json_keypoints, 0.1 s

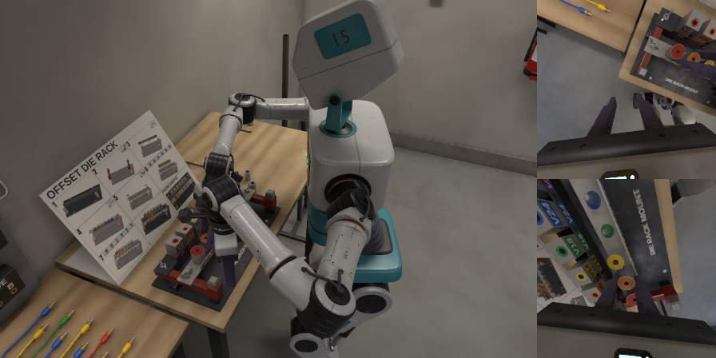R 438 145 95, 19 16 -97, -64 77 0, 35. L 336 335 192, 0 0 -100, 18 -98 0, 47. Base. Camera 198 962 1004, 5 -77 -63, -100 -5 -1
{"right": {"points": [414.8, 126.3, 210.8, 455.6, 124.2, 94.7, 420.2, 166.3, 94.5]}, "left": {"points": [336.3, 335.1, 312.5, 342.2, 301.7, 192.6, 330.2, 367.4, 192.3]}, "base": [0.0, 0.0, 0.000]}

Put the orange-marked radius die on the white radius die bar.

{"right": {"points": [414.7, 126.4, 209.8, 458.8, 120.4, 93.7, 417.0, 170.2, 93.5]}, "left": {"points": [336.3, 335.2, 312.4, 342.2, 301.7, 192.6, 330.2, 367.5, 192.3]}}
